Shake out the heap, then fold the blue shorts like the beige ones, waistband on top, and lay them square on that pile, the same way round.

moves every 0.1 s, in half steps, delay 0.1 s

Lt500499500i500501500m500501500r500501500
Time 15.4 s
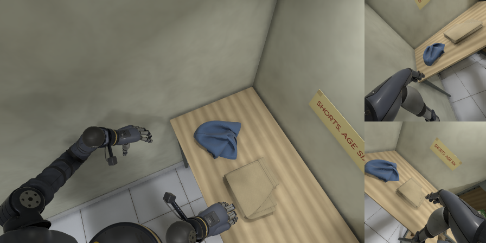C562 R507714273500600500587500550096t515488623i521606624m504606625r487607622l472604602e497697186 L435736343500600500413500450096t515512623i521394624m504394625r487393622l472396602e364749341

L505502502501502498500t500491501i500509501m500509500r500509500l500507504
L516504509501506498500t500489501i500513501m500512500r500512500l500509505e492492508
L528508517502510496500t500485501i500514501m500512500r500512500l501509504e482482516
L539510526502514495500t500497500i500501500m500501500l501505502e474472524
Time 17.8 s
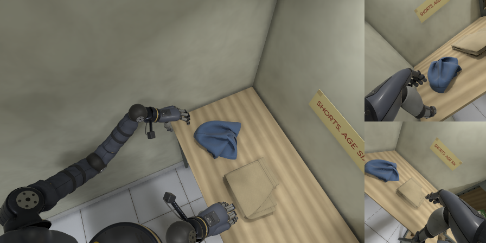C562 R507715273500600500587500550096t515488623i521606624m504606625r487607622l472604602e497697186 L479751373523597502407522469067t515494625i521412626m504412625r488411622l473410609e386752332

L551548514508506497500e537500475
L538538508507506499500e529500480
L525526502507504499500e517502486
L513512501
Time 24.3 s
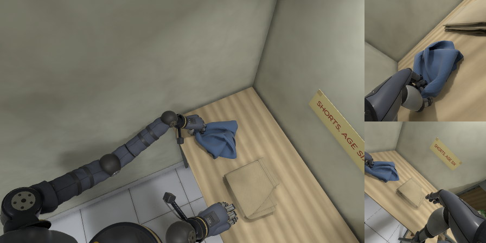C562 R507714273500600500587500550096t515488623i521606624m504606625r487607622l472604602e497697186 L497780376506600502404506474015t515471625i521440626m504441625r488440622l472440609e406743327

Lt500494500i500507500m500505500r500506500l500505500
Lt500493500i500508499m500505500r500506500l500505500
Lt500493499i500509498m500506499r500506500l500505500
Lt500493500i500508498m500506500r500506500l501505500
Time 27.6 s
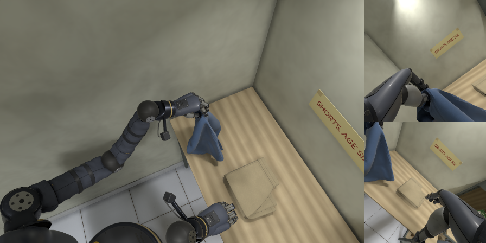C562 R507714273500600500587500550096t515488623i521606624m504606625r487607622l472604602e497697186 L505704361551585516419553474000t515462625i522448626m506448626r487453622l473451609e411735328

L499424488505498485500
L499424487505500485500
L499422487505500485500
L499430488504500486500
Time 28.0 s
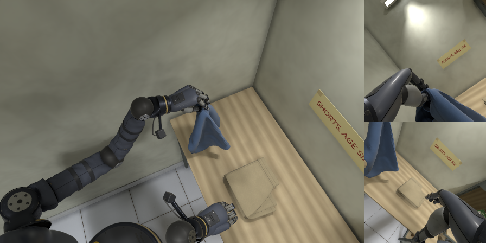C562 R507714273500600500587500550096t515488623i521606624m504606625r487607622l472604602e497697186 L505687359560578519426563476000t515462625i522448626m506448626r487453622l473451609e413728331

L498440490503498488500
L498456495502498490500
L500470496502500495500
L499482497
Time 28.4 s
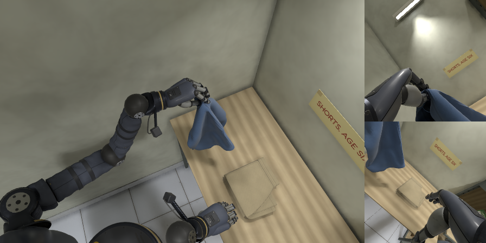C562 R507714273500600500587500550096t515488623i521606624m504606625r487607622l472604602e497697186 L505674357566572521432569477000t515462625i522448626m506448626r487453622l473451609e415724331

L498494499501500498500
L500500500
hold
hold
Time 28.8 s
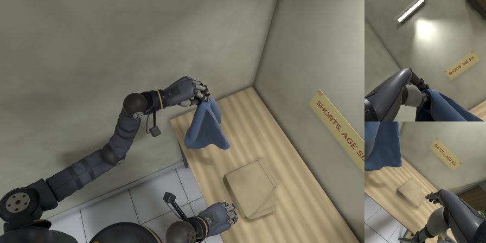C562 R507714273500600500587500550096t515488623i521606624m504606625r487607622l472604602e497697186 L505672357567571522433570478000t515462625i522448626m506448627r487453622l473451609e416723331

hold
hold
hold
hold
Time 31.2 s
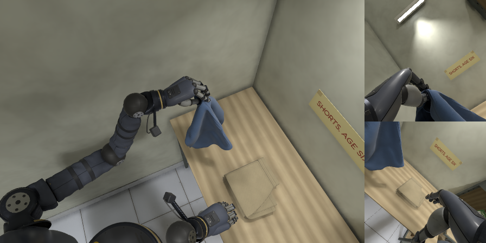C562 R507714273500600500587500550096t515488623i521606624m504606625r487607622l472604602e497697186 L505672357567571522433570478000t515462625i522448626m506448627r487453622l473451609e416723331

hold
hold
hold
hold
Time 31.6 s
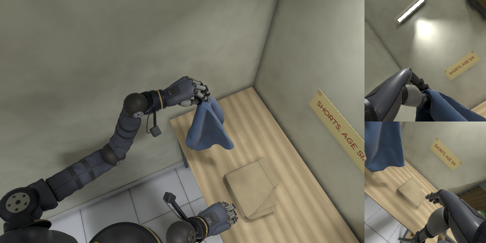C562 R507714273500600500587500550096t515488623i521606624m504606625r487607622l472604602e497697186 L505672357567571522433570478000t515462625i522448626m506448627r487453622l473451609e416723331

hold
hold
hold
hold
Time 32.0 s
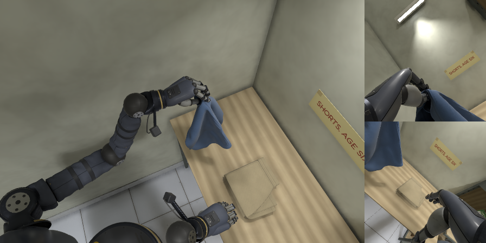C562 R507714273500600500587500550096t515488623i521606624m504606625r487607622l472604602e497697186 L505672357567571522433570478000t515462625i522448626m506448627r487453622l473451609e416723331

hold
hold
hold
hold
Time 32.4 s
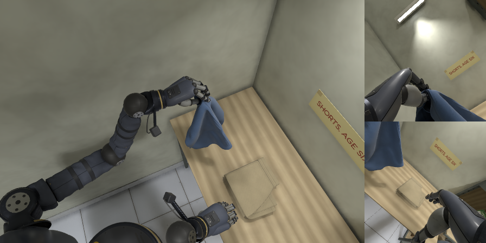C562 R507714273500600500587500550096t515488623i521606624m504606625r487607622l472604602e497697186 L505672357567571522433570478000t515462625i522448626m506448627r487453622l473451609e416723331

hold
hold
hold
hold
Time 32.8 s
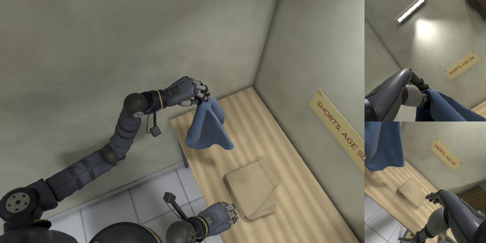C562 R507714273500600500587500550096t515488623i521606624m504606625r487607622l472604602e497697186 L505672357567571522433570478000t515462625i522448626m506448627r487453622l473451609e416723331

hold
hold
hold
hold
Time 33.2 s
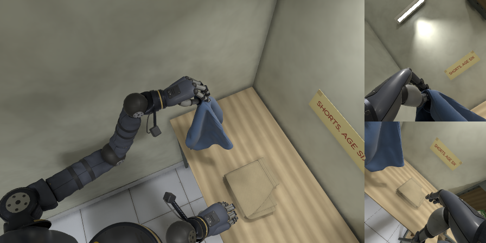C562 R507714273500600500587500550096t515488623i521606624m504606625r487607622l472604602e497697186 L505672357567571522433570478000t515462625i522448626m506448627r487453622l473451609e416723331

hold
hold
hold
hold
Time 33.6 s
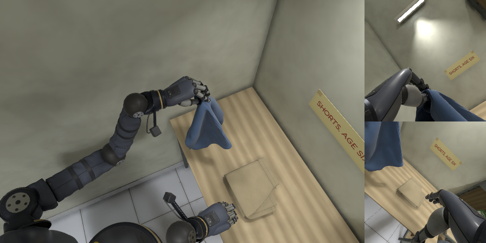C562 R507714273500600500587500550096t515488623i521606624m504606625r487607622l472604602e497697186 L505672357567571522433570478000t515462625i522448626m506448627r487453622l473451609e416723331

hold
hold
hold
hold
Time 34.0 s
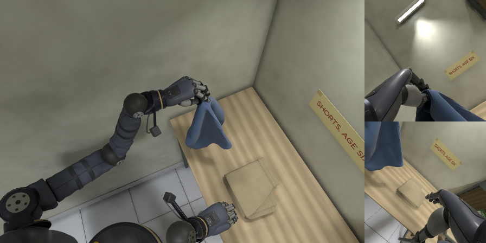C562 R507714273500600500587500550096t515488623i521606624m504606625r487607622l472604602e497697186 L505672357567571522433570478000t515462625i522448626m506448627r487453622l473451609e416723331

hold
hold
hold
hold
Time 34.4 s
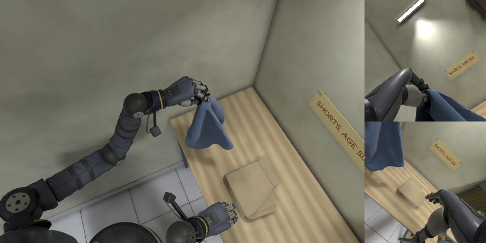C562 R507714273500600500587500550096t515488623i521606624m504606625r487607622l472604602e497697186 L505672357567571522433570478000t515462625i522448626m506448627r487453622l473451609e416723331

hold
hold
hold
hold
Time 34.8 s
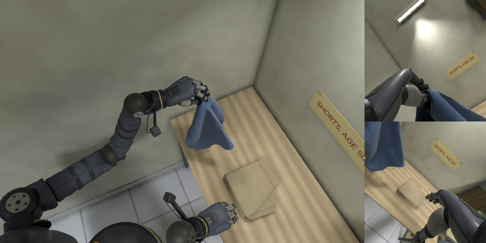C562 R507714273500600500587500550096t515488623i521606624m504606625r487607622l472604602e497697186 L505672357567571522433570478000t515462625i522448626m506448627r487453622l473451609e416723331

hold
hold
hold
hold
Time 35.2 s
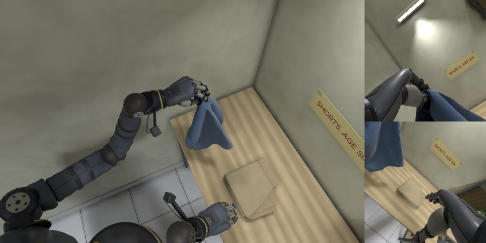C562 R507714273500600500587500550096t515488623i521606624m504606625r487607622l472604602e497697186 L505672357567571522433570478000t515462625i522448626m506448627r487453622l473451609e416723331

hold
hold
hold
hold
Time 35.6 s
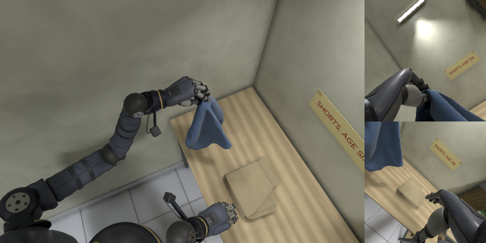C562 R507714273500600500587500550096t515488623i521606624m504606625r487607622l472604602e497697186 L505672357567571522433570478000t515462625i522448626m506448627r487453622l473451609e416723331

hold
hold
hold
hold
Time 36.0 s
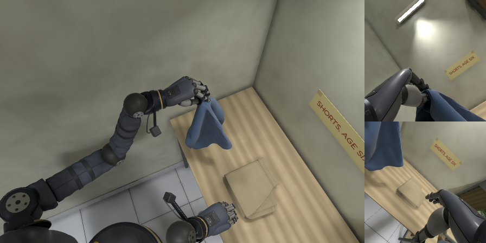C562 R507714273500600500587500550096t515488623i521606624m504606625r487607622l472604602e497697186 L505672357567571522433570478000t515462625i522448626m506448627r487453622l473451609e416723331

hold
hold
hold
hold
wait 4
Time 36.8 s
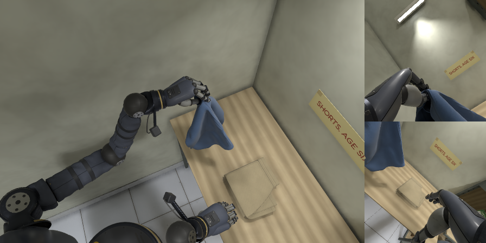C562 R507714273500600500587500550096t515488623i521606624m504606625r487607622l472604602e497697186 L505672357567571522433570478000t515462625i522448626m506448627r487453622l473451609e416723331

hold
hold
hold
hold
hold
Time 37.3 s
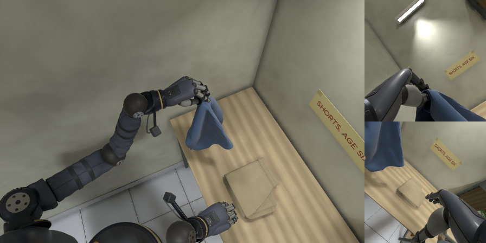C562 R507714273500600500587500550096t515488623i521606624m504606625r487607622l472604602e497697186 L505672357567571522433570478000t515462625i522448626m506448627r487453622l473451609e416723331

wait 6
L498502499498500504500
L499504497496498509500
L498508495494498513500
L499510493495498517500
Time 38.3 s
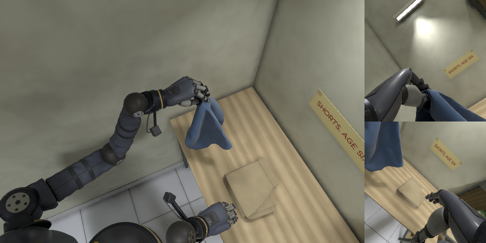C562 R507714273500600500587500550096t515488623i521606624m504606625r487607622l472604602e497697186 L505673357565573521431568476000t515462625i522448626m506448627r487453622l473451609e416722331

L499512493492496523500
L499514493489496526500e505464509
L500514491489496526500e500460515
L499516493491496526500e502462510
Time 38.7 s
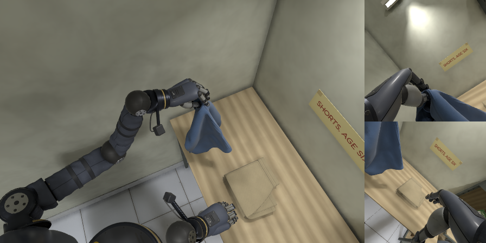C562 R507714273500600500587500550096t515488623i521606624m504606625r487607622l472604602e497697186 L505676355552584517422555471000t515462625i522448626m506448626r487453622l473451609e418716332

L499516493491496526500
L500516491491496526500
L500518491491496526500
L500518491489496526500e506462501
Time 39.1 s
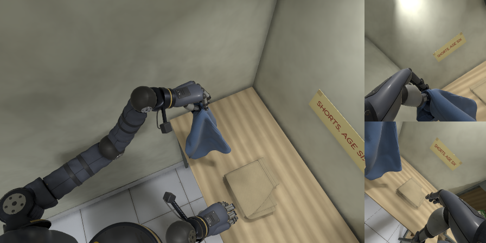C562 R507714273500600500587500550096t515488623i521606624m504606625r487607622l472604602e497697186 L504681354534593512414536465000t515462625i522449626m506448626r487453622l473451609e419708333

L499518493489496526500e502458505
L498516495491496525500e499456506
L501514494492496523500e499460502
L501512494491496520500e503466497
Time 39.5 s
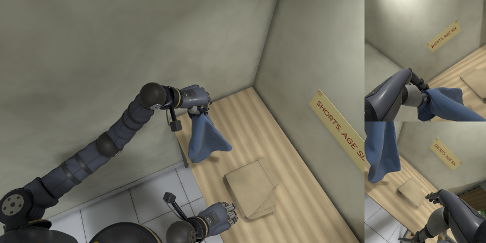C562 R507714273500600500587500550096t515488623i521606624m504606625r487607622l472604602e497697186 L503685352516599506410517461000t515462625i522449626m506448626r487453622l473451609e420700333

L500512496494498515500e506478496
L496492494498498505500e497482501
L479420488511498476500e479484523
L461358480523500453500
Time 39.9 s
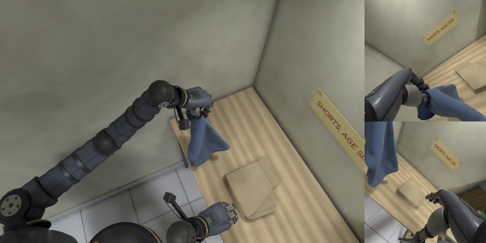C562 R507715273500600500587500550096t515488623i521606624m504606625r487607622l472604602e497697186 L503687350505600502409506458000t515462625i522449626m506448626r487453622l473451609e420694333

L464384482519500462500
L488466493505500489500
L527556512490500517500
L555616529480500539500
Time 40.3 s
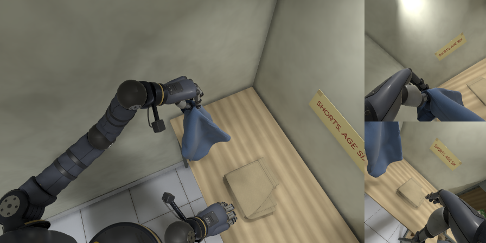C562 R506714272500600500587500550096t515488623i521606624m504606625r487607622l472604602e497697186 L497666348528595513414530460000t514462625i522449626m506448626r487453622l473451609e416692337

L548606525484500537500
L500500500500500500500
L454398475515500465500
L442382472520500461500
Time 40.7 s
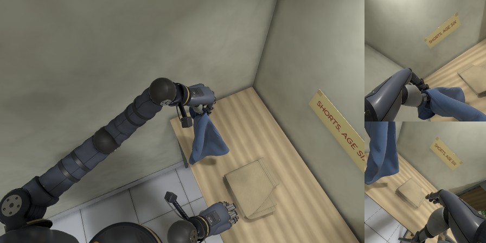C562 R508715273500600500587500550096t515488623i521606624m504606625r487607622l472604602e497697186 L505682351510599505410511458000t514462625i522449626m506448626r487453622l473451609e420692333

L468438484
L509512504498500505500
L543584521485500528500
L557626530479500543500
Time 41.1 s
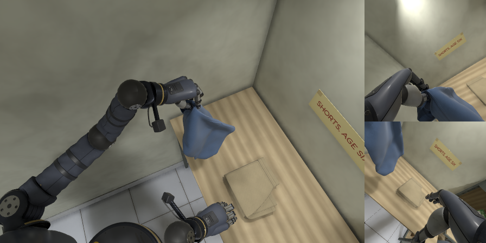C562 R507714273500600500587500550096t515488623i521606624m504606625r487607622l472604602e497697186 L498668348526596512413528459000t514462625i522449626m506448626r487453622l473451609e417692336

L527566514490500522500
L477452488507500484500
L445378471519500458500
L453402477515500467500
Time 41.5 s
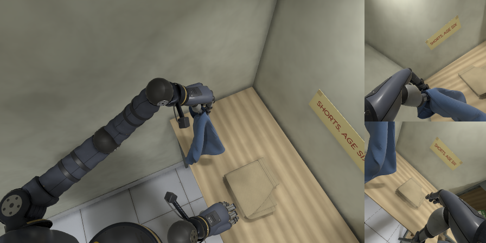C562 R508715273500600500587500550096t515488623i521606624m504606625r487607622l472604602e497697186 L504679351514599506410515458000t514462625i522449626m506448626r487453622l473451609e419692334

L483466490
L520562509490500522500
L545642522478500549500
L536626518481500544500
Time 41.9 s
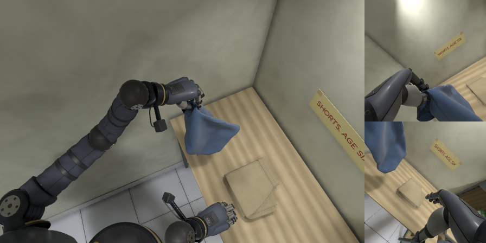C562 R507714273500600500587500550096t515488623i521606624m504606625r487607622l472604602e497697186 L499671348522597510412525459000t514462625i522449626m506448626r487453622l473451609e417693336

L510552507
L496502500499500502500
L495494498
hold
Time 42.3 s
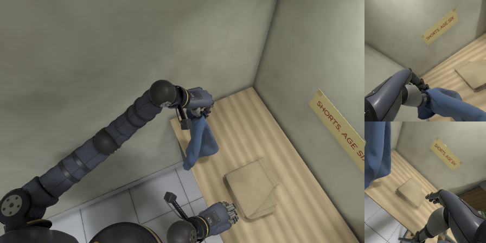C562 R507715273500600500587500550096t515488623i521606624m504606625r487607622l472604602e497697186 L503688351503600501409503458000t514462625i522449626m506448627r487453622l473451609e420694333

hold
hold
hold
hold
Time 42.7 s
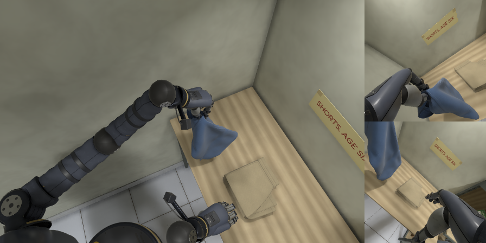C562 R507715273500600500587500550096t515488623i521606624m504606625r487607622l472604602e497697186 L503688351503600502409503458000t514462625i522449626m506448627r487453622l473451609e420694333

L496496498
hold
hold
hold
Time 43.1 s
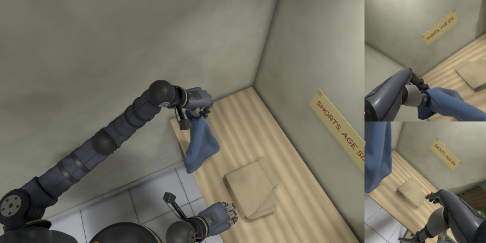C562 R507714273500600500587500550096t515488623i521606624m504606625r487607622l472604602e497697186 L503688350503600502409504458000t514462625i522449626m506448627r487453622l473451609e420694333

hold
hold
hold
hold
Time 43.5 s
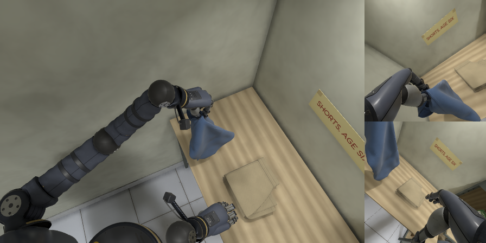C562 R507714273500600500587500550096t515488623i521606624m504606625r487607622l472604602e497697186 L502688350503600502409504458000t514462625i522449626m506448627r487453622l473451609e420694333

hold
hold
hold
hold
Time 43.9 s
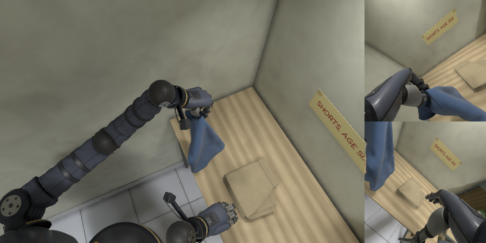C562 R507714273500600500587500550096t515488623i521606624m504606625r487607622l472604602e497697186 L503688350503600502409504458000t514462625i522449626m506448627r487453622l473451609e420694333

hold
hold
hold
hold
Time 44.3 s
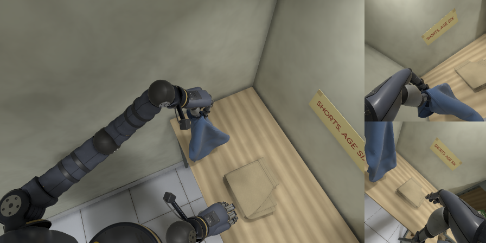C562 R507714273500600500587500550096t515488623i521606624m504606625r487607622l472604602e497697186 L503688351503600502409504458000t514462625i522449626m506448627r487453622l473451609e420694333

hold
hold
hold
hold
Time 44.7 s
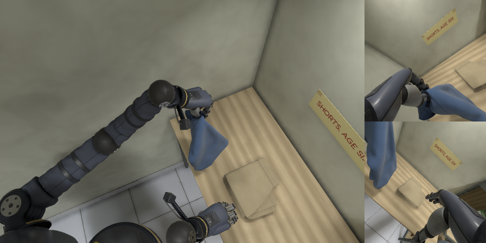C562 R507714273500600500587500550096t515488623i521606624m504606625r487607622l472604602e497697186 L503688350503600502409504458000t514462625i522449626m506448627r487453622l473451609e420694333

hold
hold
hold
hold
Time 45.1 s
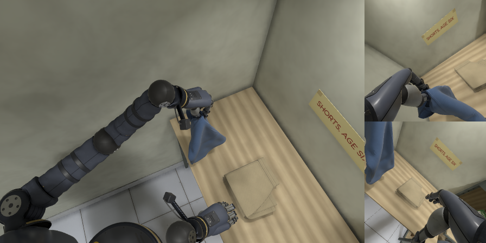C562 R507714273500600500587500550096t515488623i521606624m504606625r487607622l472604602e497697186 L503688350503600502409504458000t514462625i522449626m506448627r487453622l473451609e420694333

hold
hold
hold
hold
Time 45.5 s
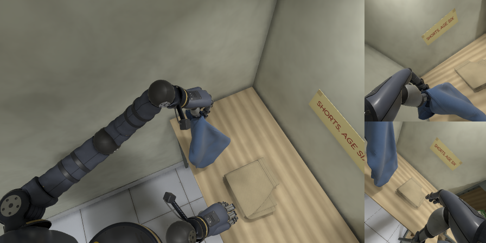C562 R507714273500600500587500550096t515488623i521606624m504606625r487607622l472604602e497697186 L503688350503600502409504458000t514462625i522449626m506448627r487453622l473451609e420694333

hold
hold
hold
hold
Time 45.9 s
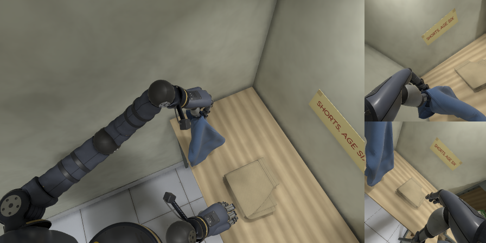C562 R507714273500600500587500550096t515488623i521606624m504606625r487607622l472604602e497697186 L503688350503600502409504458000t514462625i522449626m506448627r487453622l473451609e420694333

hold
hold
hold
hold
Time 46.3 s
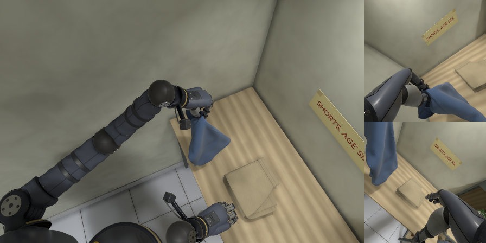C562 R507714273500600500587500550096t515488623i521606624m504606625r487607622l472604602e497697186 L503688350503600502409504458000t514462625i522449626m506448627r487453622l473451609e420694333

hold
hold
hold
hold
